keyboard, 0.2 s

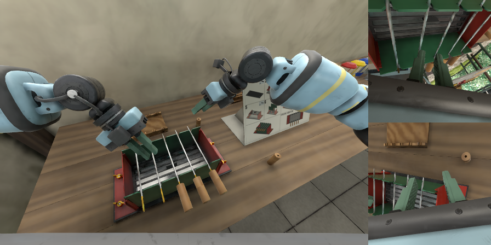R 58 292 342, -54 82 17, 70 33 63, 46. L -98 312 179, 56 80 -23, 81 -48 33, 17. Base. Head 0 47. Camera 478, 0 73 69, 100 0 0

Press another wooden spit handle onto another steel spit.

R> d29 f27 w26 i16 e1 j4 L> a23 f9 w22 i2 l2
